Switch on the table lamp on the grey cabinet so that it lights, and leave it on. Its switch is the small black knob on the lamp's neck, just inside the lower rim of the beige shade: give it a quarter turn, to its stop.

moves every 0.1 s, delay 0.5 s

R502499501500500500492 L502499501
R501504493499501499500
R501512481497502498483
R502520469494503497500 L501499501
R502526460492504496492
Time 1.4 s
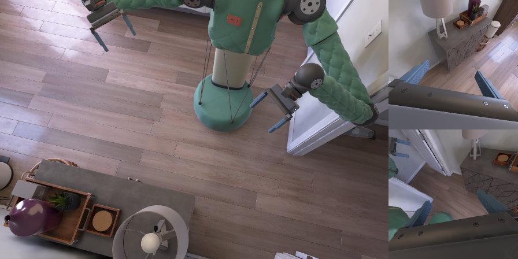C571 R433693400546565440415512448110e379750513 L563713331438565456454515588110e695757358

R503528457491504496500
R503529456491504497491e502506499
R504529455490505498500
R505528455489505498492
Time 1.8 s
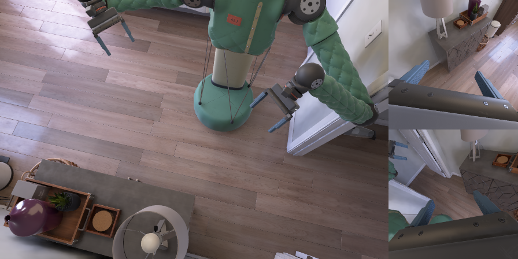C571 R433697395547562437415513449093e379751513 L564713331438565456454515588110e695757358

R506527454488505499500
R507526455488504500491
R508526455488504500500
R509527454487504500492
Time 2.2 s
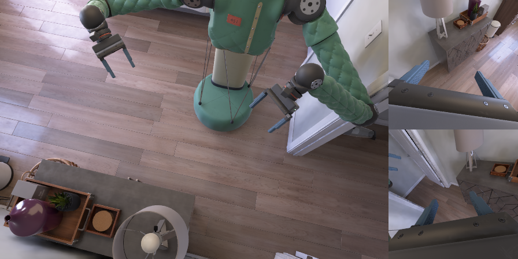C571 R434710376546551427413512453076e381756513 L563713331438565456454515588110e695757358

R509525455486504501500
R510523455486504502491
R512523453486504502500
R513521454486504502492
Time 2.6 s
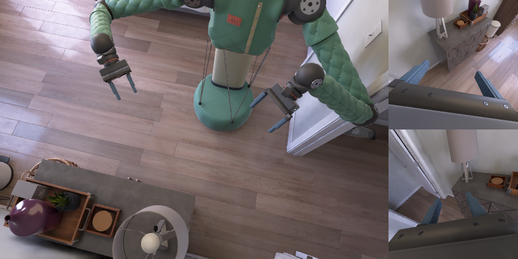C571 R436722356542538417410505457059e381759509 L564713331438565456454515588110e695757358

R514521454485503502500
R515520453484503503495
R515519453484503503500
R516517454484503503500
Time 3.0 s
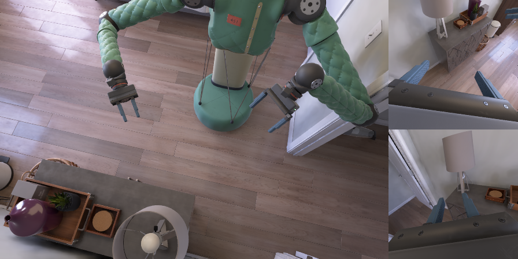C571 R440733336537521409408496462042e385770498 L563713331438565456454515588110e694757358

R516516453483503503500
R516515452483503503500
R516513452483503503500
R515511453483503503500
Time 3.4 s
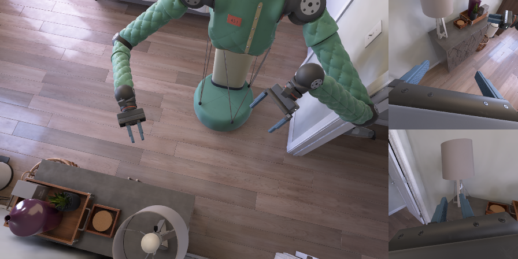C571 R446743315533502405407486467029e399791482 L564713331438565456454515588110e694757358

R514509452483502504500e490474448
R513507451483502504500e494472443
R512505451483502503500e504476439
R510503451482502503500e515481436
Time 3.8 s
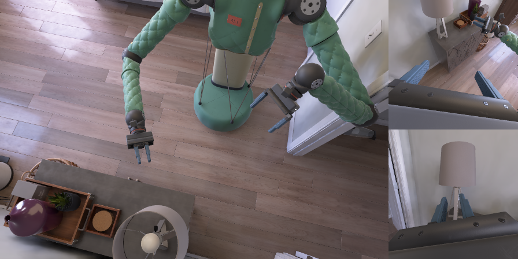C571 R452751295529480406406475476029e411802465 L564713331438565456454515588110e694757358

R507500455484501503500e522485439
R506498459485501503500
R504497469489501502500
R502498480493501501500
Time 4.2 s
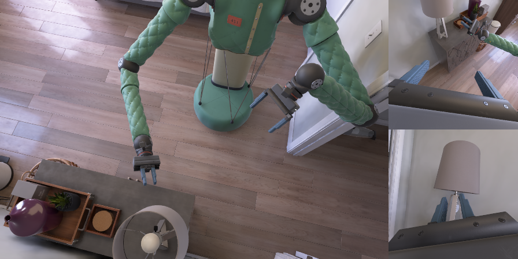C571 R459755273528458414407466487029e410794445 L564713331438565456454515588110e694757358

R500498490496500501500
hold
hold
hold
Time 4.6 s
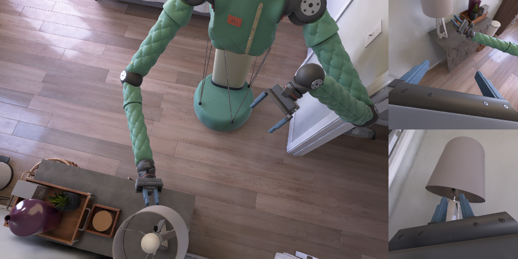C571 R461756254528440425408460497029e418788422 L564713331438565456454515588110e694757358

hold
R500498501
hold
R500496502
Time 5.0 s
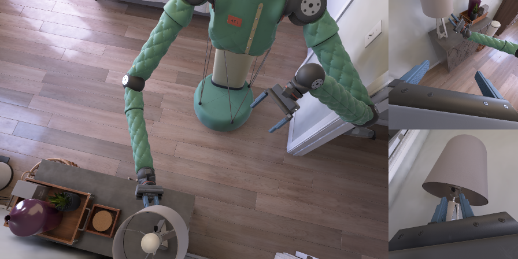C571 R462756250529436428409459499029e422785414 L564713331438565456454515588110e695757358

hold
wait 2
R502493491497499500500
R505487480493497500500
R509480473491496500500
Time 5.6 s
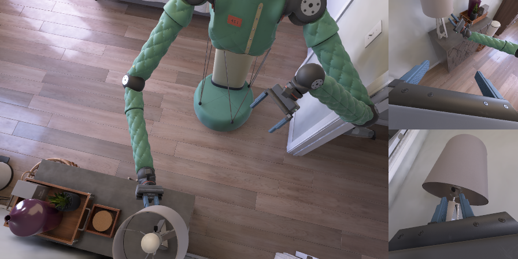C571 R462755250529437428409459499029e422785414 L564713331438565456454514588110e695757358

R510478472491496500500e525473452
R510477478493496500500e521472458
R507479485495497499500e518477467
R504484492497499499500
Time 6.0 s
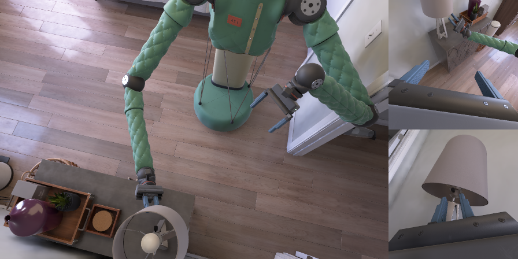C571 R463754247530434431409459500029e424782408 L564713331438565456454515588110e695757358

R504490496498500500471
hold
hold
hold
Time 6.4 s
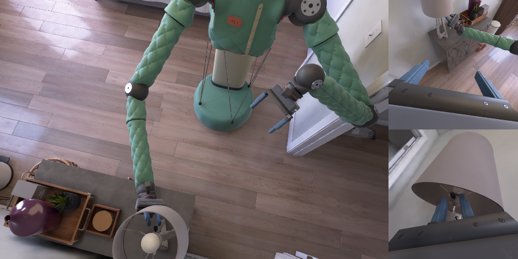C571 R466747237533427440409459499029e430774396 L564713331438565457454514588110e694757358

R498500501500500498500
R498500501500500491500
R498500501500500482500
R498500501500500474500
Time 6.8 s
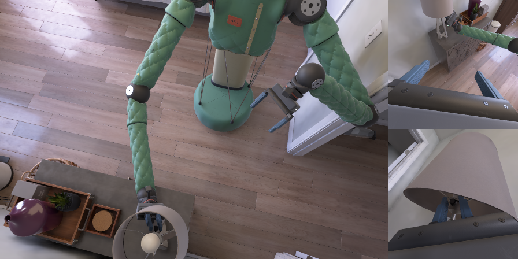C571 R468742234534425443409460499013e433771391 L564713331438565456454515588110e695757358

R498500501500500470500
R498500501500500467500
R499500501500500468500
R499500502500499471500
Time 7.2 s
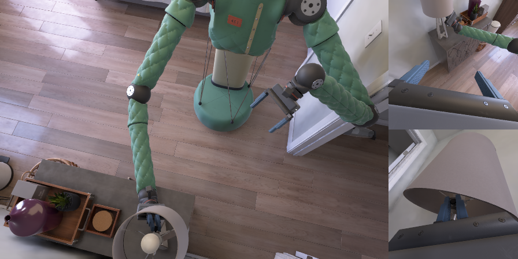C571 R468742234530423443407464499014e434772391 L564713331438565456454515588110e695757358

R499501502500499476500
R500500501500499484500
R500500501500500491512
hold
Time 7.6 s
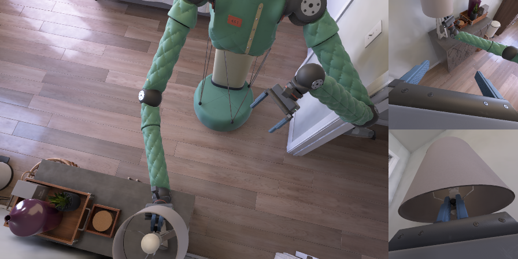C571 R467742234492419443401511500014e452787391 L564713331437565457454514588110e694757358

hold
hold
R500498502500499502500
R500497502500499511500
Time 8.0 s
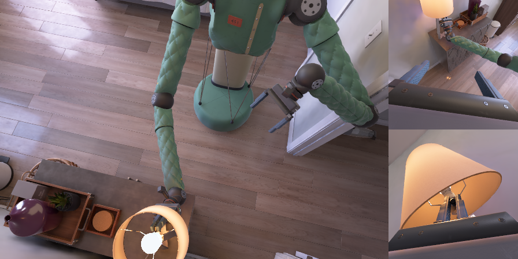C571 R467742234469424442407538500014e461791391 L564713331437565456454514588110e694757357

R499497502500500522500
R499497502500500533500
R500498502500500539500
R500498502500500539500
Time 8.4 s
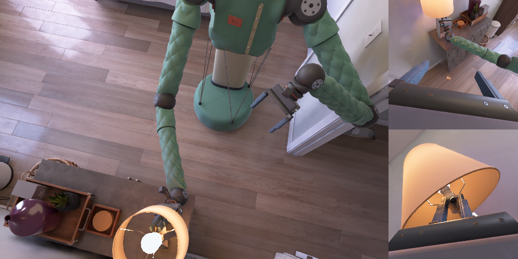C571 R467743234467425442409541500026e463792390 L564713331438565456454514588110e694757358

R502498502500500536500
R501499502500499525500
R501499502501499514474e494485493
R501499501
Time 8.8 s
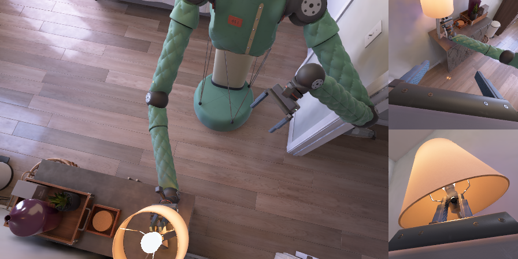C571 R468742234490419442401513499026e451786391 L564713331438565456454515588110e694757357

hold
hold
R499498502499500499500
R498498502499500492500
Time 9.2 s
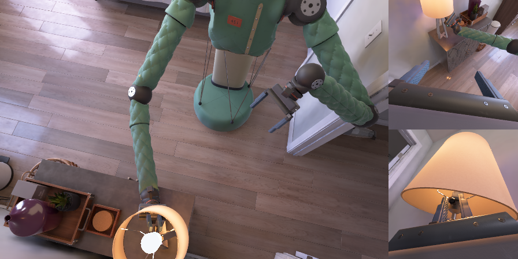C571 R468742234529423443406465500026e434772391 L564713331438565456454515588110e695757358

R498498502500500483500
R499498502500500477500
R499498501500501473500
R499498501500500470500
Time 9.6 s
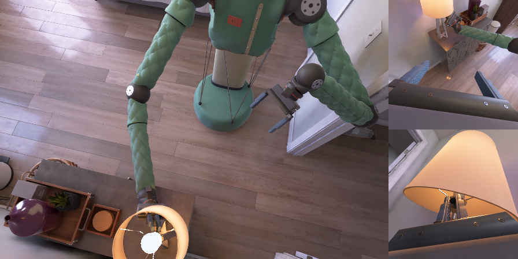C571 R468742234533425442408460499014e433771391 L564713331437565457454514588110e694757358

R498498502500500470500
R499498502499500472500
R499498502499500475500
R500498502500500482500
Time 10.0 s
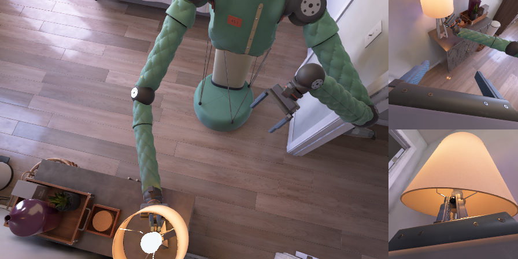C571 R468742234517420443402480499014e439777391 L564713331438565456454514588110e695757358

R500498502500500489500
R499498501499499495500
R499498501499499498500
hold
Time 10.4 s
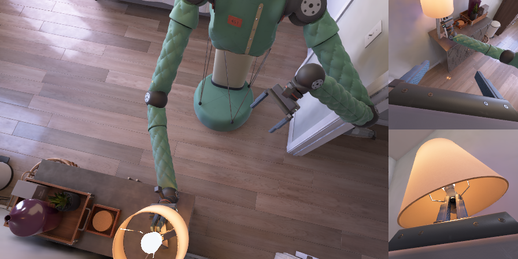C571 R467742234482421442403523500014e455788391 L564713331437565457454514588110e694757358

R500498501
R500498501500500500515
hold
hold
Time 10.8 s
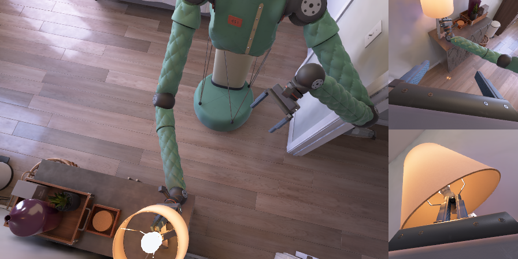C571 R467742234468425442408540500014e462792391 L564713331438565456454515588110e694757357

R500498501
R500499502
R502502505501499500500
R505507509502499500500
R507514515504498501500
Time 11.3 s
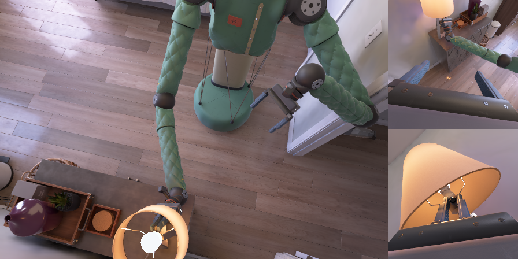C571 R467742234468425442408540499028e462792391 L564713331438565456454514588110e694757358

R509521521507497502515
R509525530511496504500e490528536
R508526538513495505540e485531545
R505524544513495507533e480528550
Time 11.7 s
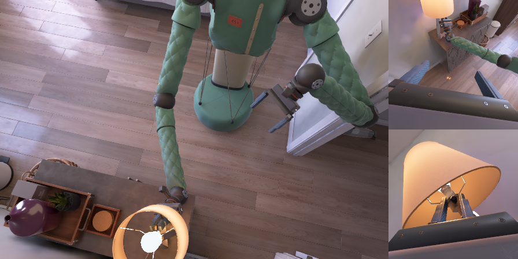C571 R468744235468426441408540499029e462792391 L564713331437565457454514588110e694757357

R502521548511496509540e477523552
R500519549509497510533e476518550
R498517547506498510500e476512545
R497513539504498508500
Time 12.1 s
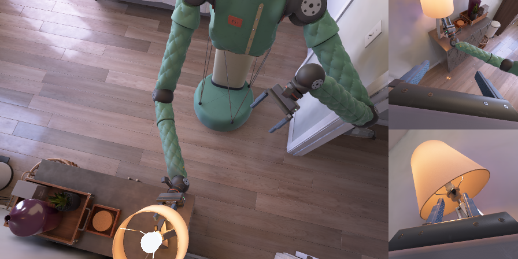C571 R471753244474433431407536500054e459802403 L564713331437565457454514588110e694757357

R497508529502499506500
R498504517
R499500506500500501500
hold
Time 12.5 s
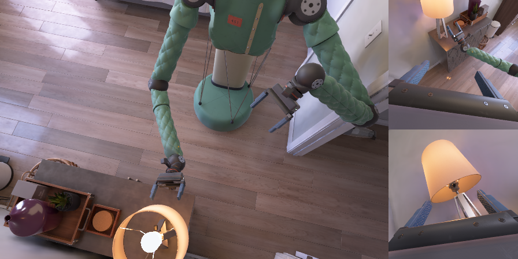C571 R472762264486442420403524500110e449814427 L564713331437565456454515588110e694757358

hold
hold
hold
R499498502
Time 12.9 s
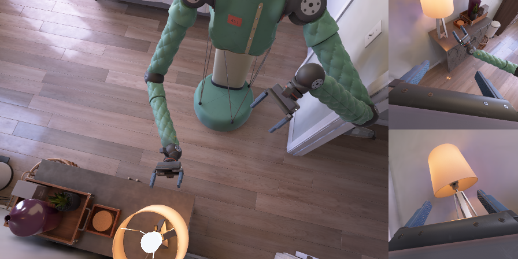C571 R471766275491444418401517499110e442817440 L564713331438565456454514588110e695757358

hold
hold
R500499501
hold
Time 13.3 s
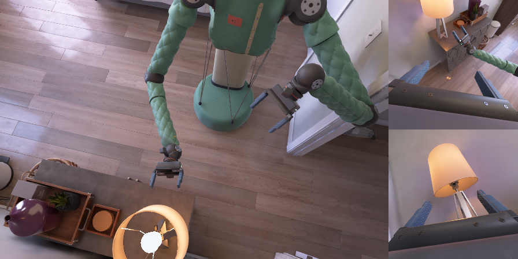C571 R471766274491444418401517499110e442817440 L564713331437565457454514588110e694757358

hold
hold
hold
hold
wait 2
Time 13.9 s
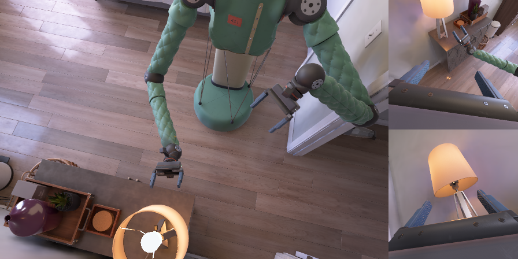C571 R471766274491444418401517499110e442817440 L564713331438565456454514588110e695757358

hold
hold
hold
hold
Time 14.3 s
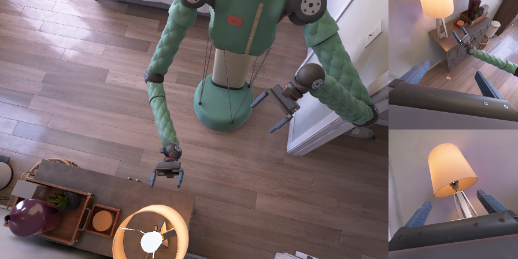C571 R471766274491444418401517499110e442817440 L564713331438565456454514588110e695757358

hold
hold
hold
hold
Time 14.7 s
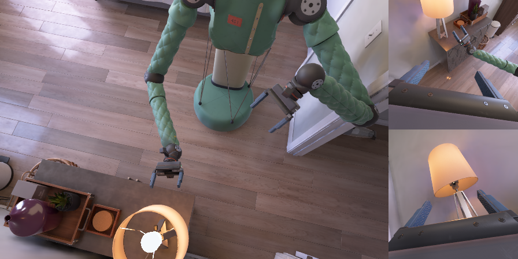C571 R471766274491444418401517499110e442817440 L564713331438565456454514588110e695757358

done
